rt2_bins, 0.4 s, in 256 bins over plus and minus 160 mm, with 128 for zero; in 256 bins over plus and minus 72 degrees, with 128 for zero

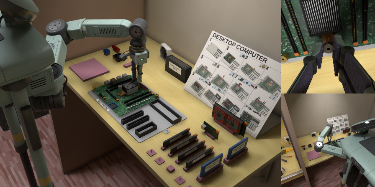R 663 36 927, 0 1 -100, 20 98 1, 16. Base. Camera -71 -976 1761, 48 65 -60, 80 -59 0

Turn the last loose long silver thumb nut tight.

0 128 128 128 128 129 116 190 128 128 128
